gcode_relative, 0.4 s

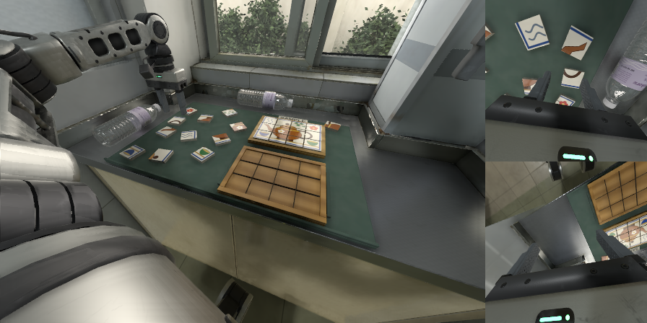R 399 -99 261, 0 0 -100, 0 100 0, 110. L 409 528 66, -1 -1 -100, -29 96 0, 57. Base. Head 34 42. Camera 109 47 299, 61 42 -67, 56 -83 0

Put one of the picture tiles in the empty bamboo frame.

T2 G91 G1 X6.0 Y22.9 Z-18.9 A0.0 B0.1 C0.7 S56.6
